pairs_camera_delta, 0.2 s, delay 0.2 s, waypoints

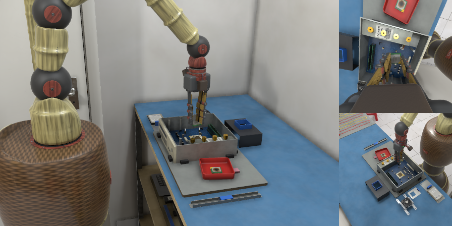R 100 22 1369, -1 93 37, -86 18 -47, 30. Camera 686, 1 -92 -39

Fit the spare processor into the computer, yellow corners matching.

position x=+10 y=+2 z=+49 rotation rx=+0.8 ry=+10.3 rz=+3.8 grip=-2
